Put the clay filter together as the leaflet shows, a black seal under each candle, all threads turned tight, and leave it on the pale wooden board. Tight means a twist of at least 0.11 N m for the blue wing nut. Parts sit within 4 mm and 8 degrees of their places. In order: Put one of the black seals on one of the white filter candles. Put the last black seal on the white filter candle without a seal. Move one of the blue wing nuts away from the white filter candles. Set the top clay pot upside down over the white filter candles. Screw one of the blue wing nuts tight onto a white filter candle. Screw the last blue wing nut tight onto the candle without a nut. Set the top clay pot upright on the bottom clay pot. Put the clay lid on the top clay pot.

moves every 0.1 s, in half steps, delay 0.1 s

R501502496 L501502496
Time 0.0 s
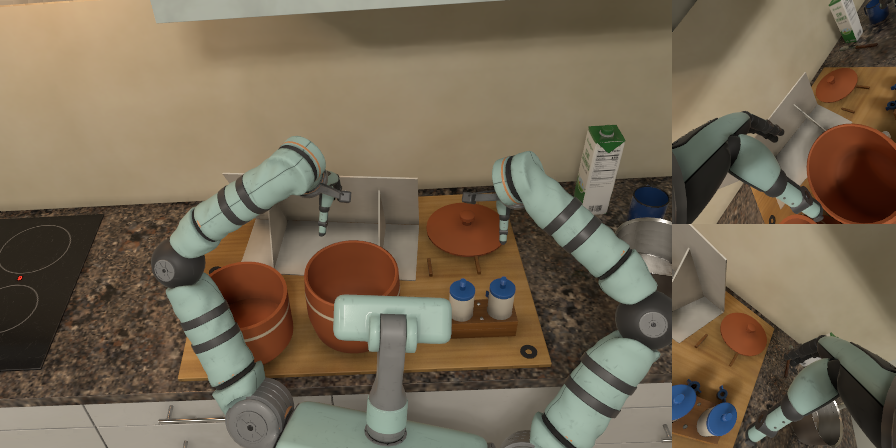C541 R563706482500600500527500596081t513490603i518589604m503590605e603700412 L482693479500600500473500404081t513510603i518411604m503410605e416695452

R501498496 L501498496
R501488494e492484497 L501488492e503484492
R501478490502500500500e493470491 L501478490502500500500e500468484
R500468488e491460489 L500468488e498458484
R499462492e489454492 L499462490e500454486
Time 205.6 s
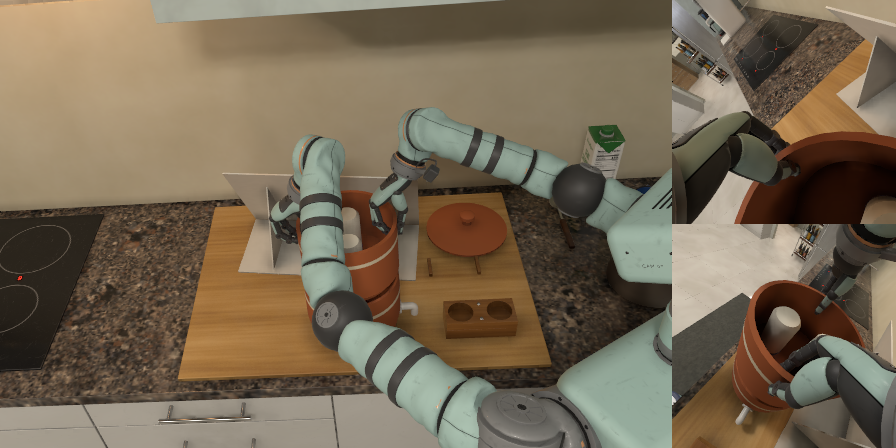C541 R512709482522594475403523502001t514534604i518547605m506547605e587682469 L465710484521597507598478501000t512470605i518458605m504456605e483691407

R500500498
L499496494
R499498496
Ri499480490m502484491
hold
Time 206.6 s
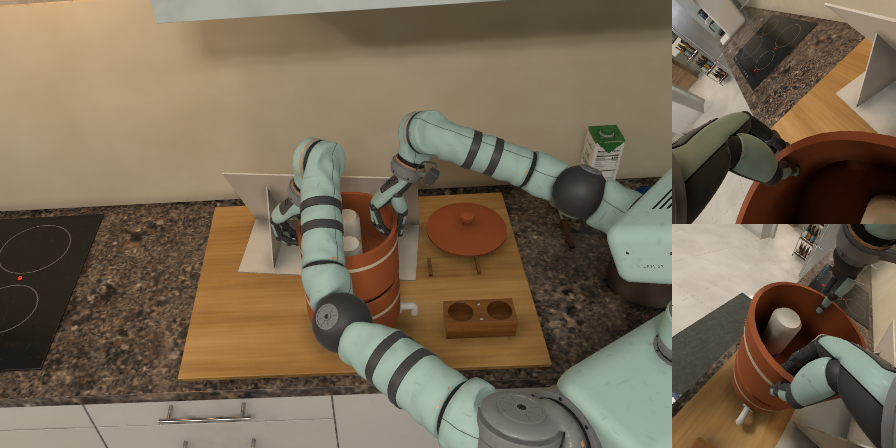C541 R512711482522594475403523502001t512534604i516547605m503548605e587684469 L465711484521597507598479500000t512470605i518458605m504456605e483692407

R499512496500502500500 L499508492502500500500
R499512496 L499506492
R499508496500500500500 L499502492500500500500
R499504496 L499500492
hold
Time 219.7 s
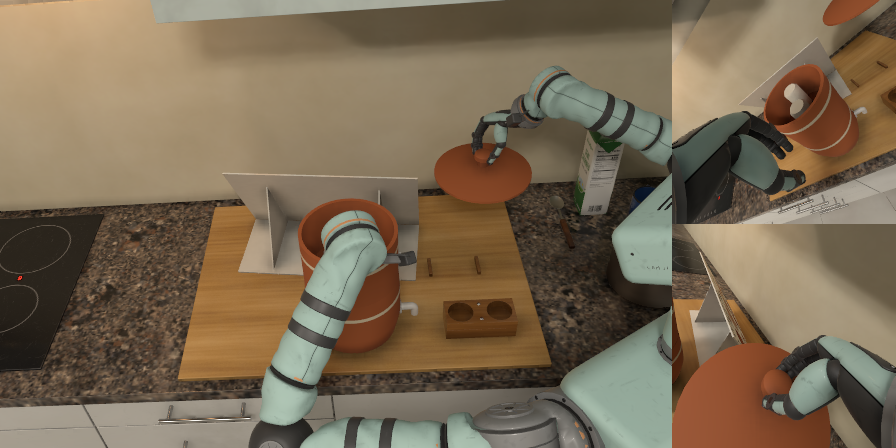C541 R556691516473595484454501589027t512519604i517559605m503559605e638679487 L490693434500600500528500404026t512480605i518442605m503442605e462701362

R430454436
R424462437
R419470441
R415478444
R410488449
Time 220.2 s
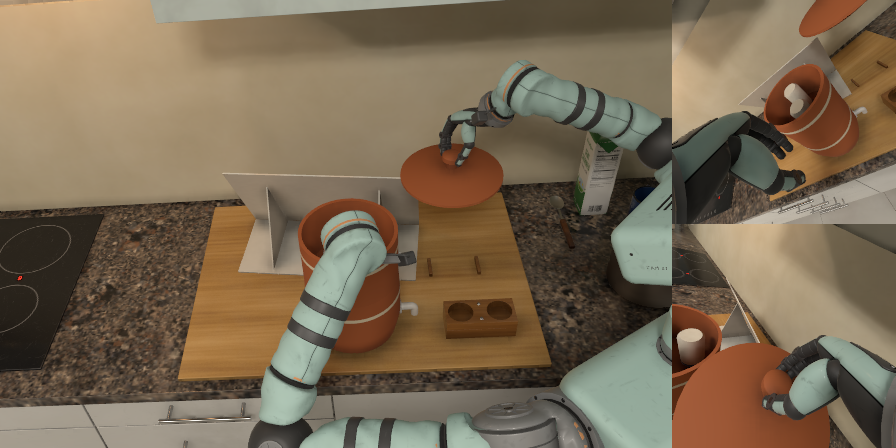C541 R535680499473595484454502589027t512519604i517559605m503559605e618669483 L490693434500600500528500404026t512480605i518442605m503442605e462701362

R407496453
R405506457
R406512463
R411516470500502502500
R419518475
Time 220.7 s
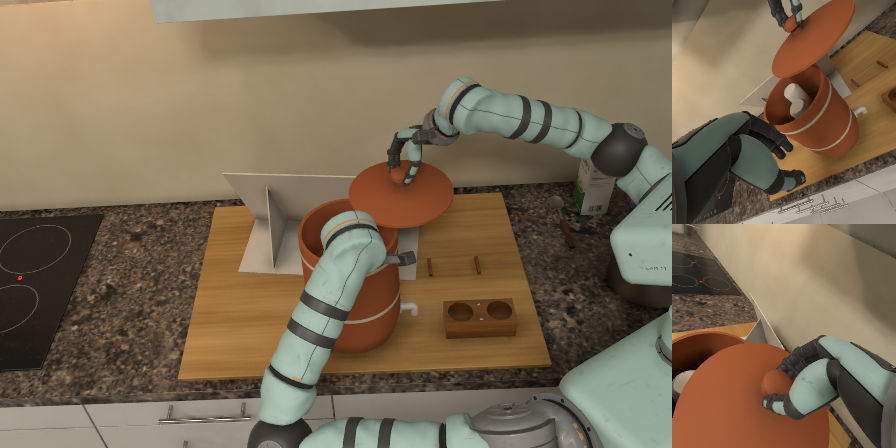C541 R510682488473595484454502589027t512519604i517559605m503559605e595667472 L490693434500600500528500404026t512480605i518442605m503442605e462701363

R428522480500500502500
R435520485
R441520490
R448518493
R460512495
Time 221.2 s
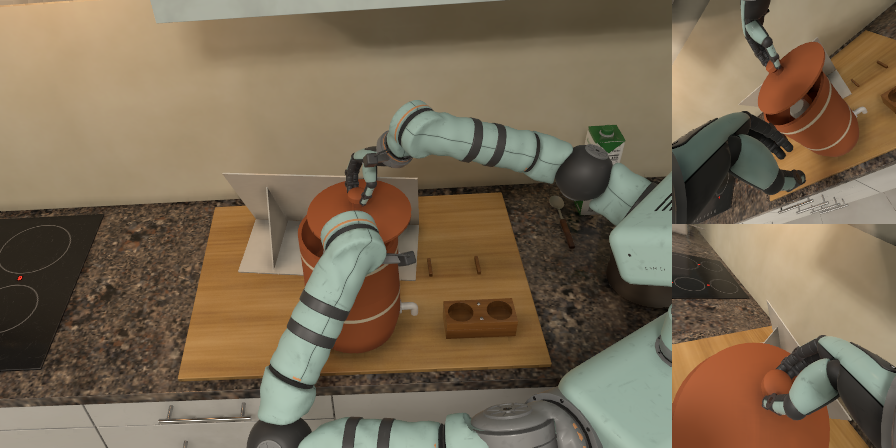C541 R491688483473595483454503589027t512519604i517559605m503559605e580669460 L490693434500600500527500404026t512480605i518442605m503442605e462701363

R472506498
R484500500
hold
hold
hold
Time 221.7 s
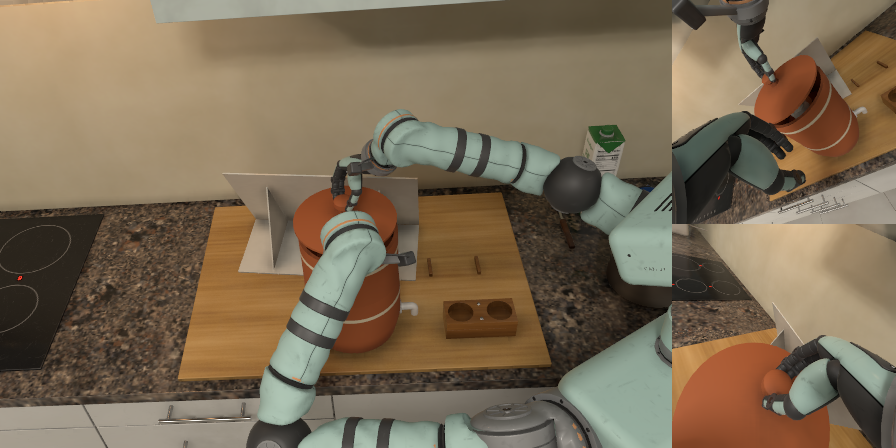C541 R489689483472595483454502589027t512519604i517559605m503559605e578669457 L490693434500600500527500404026t512480605i518442605m503442605e462701363

R494502499500500502500
R496508497
R498512498
R500514498498500500500
R498514498
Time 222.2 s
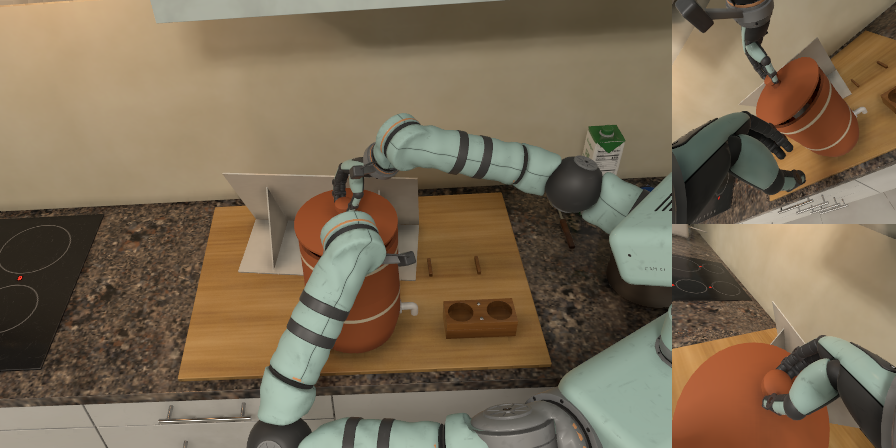C541 R489692483472594483454502589027t512519604i517559605m503559605e580671460 L490693434500600500527500404026t512480605i518442605m503442605e462701363

R496512499
R494510499
R494508497
R494506497
R494504499
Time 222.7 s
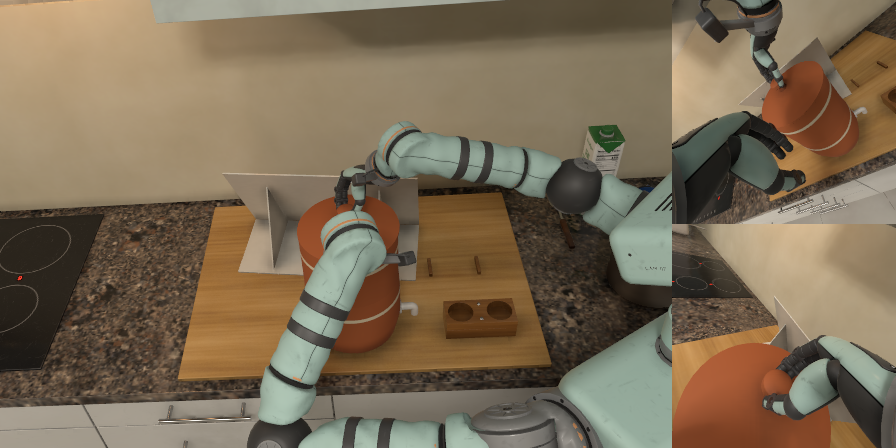C541 R489696482472594483454502589027t512519604i517559605m503559605e580673461 L490693434500600500527500404026t512480605i518442605m503442605e462701363

hold
hold
hold
R494504499t502521494i500486497m500492498
Rt500501500i500499500m500499500
Rt500499500i500501500m500501500
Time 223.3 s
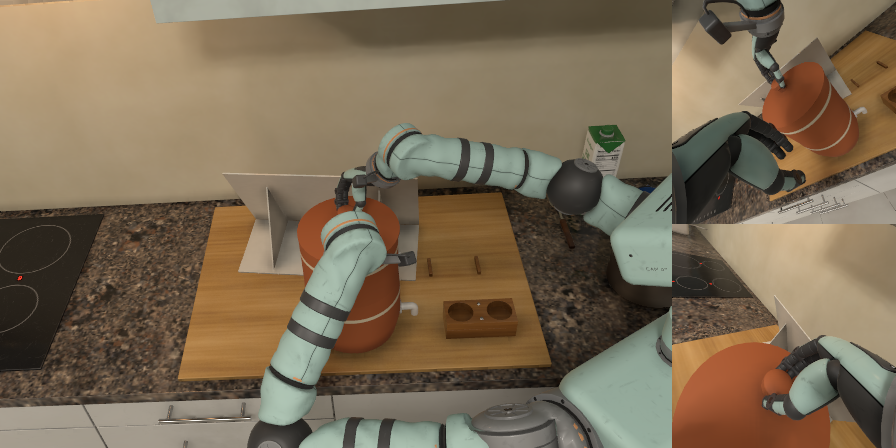C541 R490696482471594483454502589029t513519605i518560606m503560605e580674461 L490693434500600500527500404026t512480605i518442605m503442605e462701363

Rt500499500i499501500m500502500
Rt500499500i499502500m500502500
Rt500498500i500503500m500503500
Rt500491500i500509500m500508500
Rt500490500i500510500m500508500
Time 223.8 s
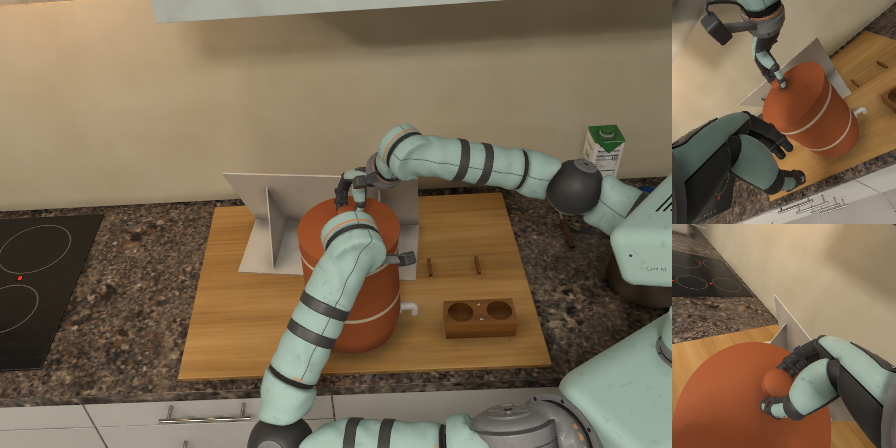C541 R490696483472594483454503589038t512514605i517565606m503564606e580674461 L490693434500600500527500404026t512480605i518442605m503442605e462701363

Rt500494500i500506500
Ri500501500
hold
Rt500501500
R492494499
R492486499
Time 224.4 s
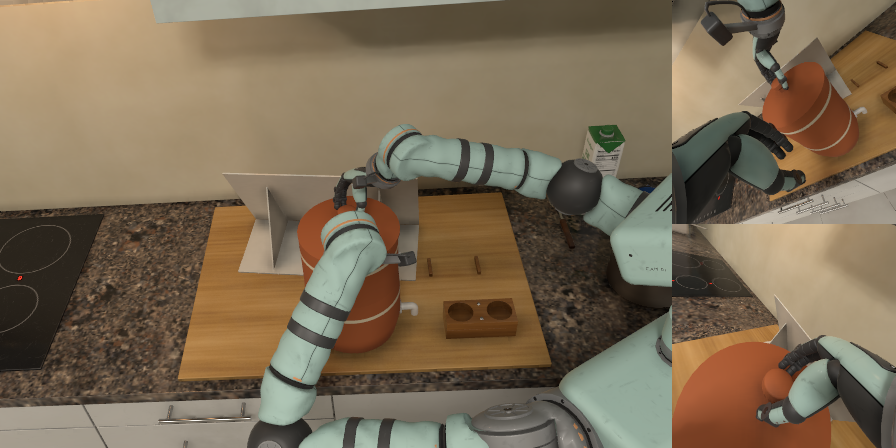C541 R490695483472594483454503589049t512509605i517570606m503570605e580674461 L490693434500600500527500404026t512480605i518442605m503442605e462701363

R494472497
R499456494
R508446487
R519442482
R530442474
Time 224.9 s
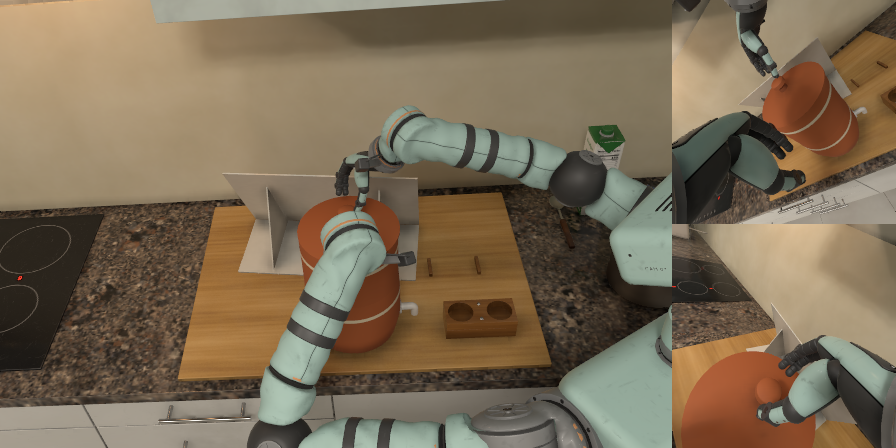C541 R494682480471594483454502589049t512509605i517570606m503570605e582667461 L490693434500600500527500404026t512480605i518442605m503442605e462701363

R541440463
R548438456
R553436455
R546444460
R533460468
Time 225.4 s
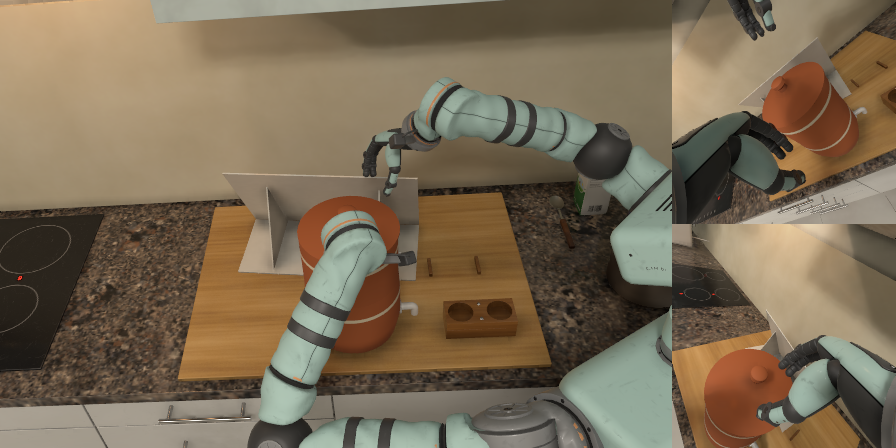C541 R508666469471594483454502589049t512509605i517570606m503570605e591658466 L490693434500600500527500404026t512480605i518442605m503442605e462701363

R517474480
R503490490
hold
hold
hold
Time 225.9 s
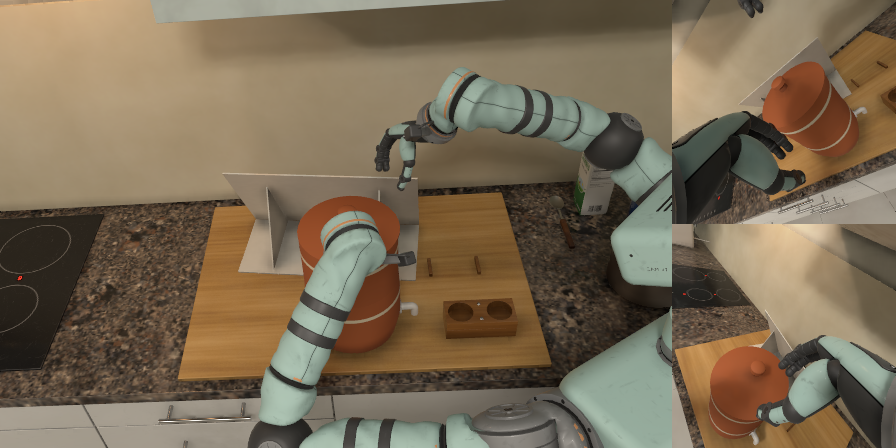C541 R510664468472594483454502589049t512509605i517570606m503570605e593655466 L490693434500600500527500404026t512480605i518442605m503442605e462701363

R496498497
hold
hold
hold
hold
hold
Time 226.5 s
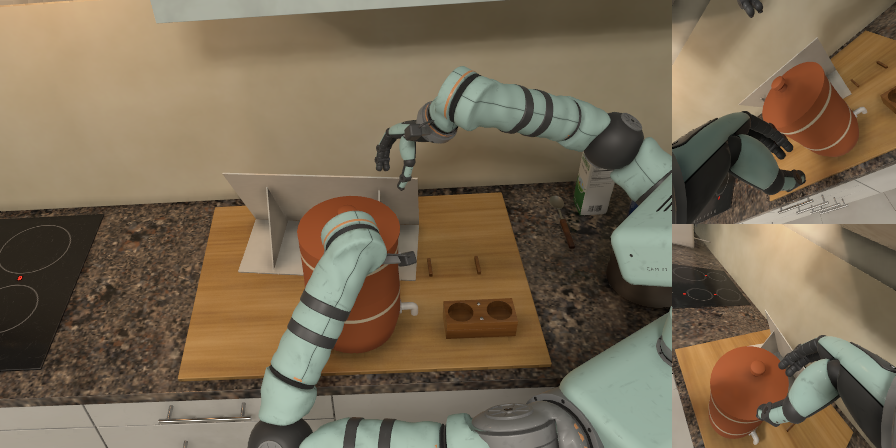C541 R510664468472594483454502589049t512509605i517570606m503570605e593655466 L490693434500600500527500404026t512480605i518442605m503442605e462701363

hold
hold
hold
hold
hold
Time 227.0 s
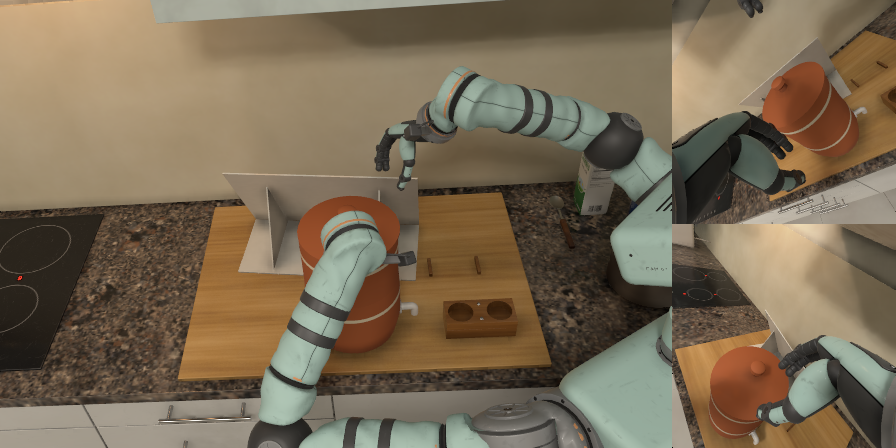C541 R510664468472594483454502589049t512509605i517570606m503570605e593655466 L490693434500600500527500404026t512480605i518442605m503442605e462701363

done
